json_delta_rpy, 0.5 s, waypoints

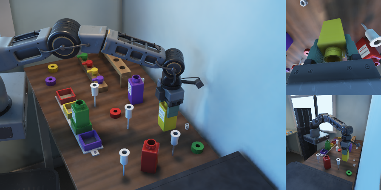R 670 -139 887, 1 0 -100, 21 -98 0, 49. Base. Camera 338 -1093 1728, 19 76 -62, 98 -21 5

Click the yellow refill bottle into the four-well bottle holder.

{"arm": {"position": {"x": -65.0, "y": 34.2, "z": 84.0}, "rotation": {"roll": 0.0, "pitch": 0.1, "yaw": 0.5}, "grip": 0.40}}
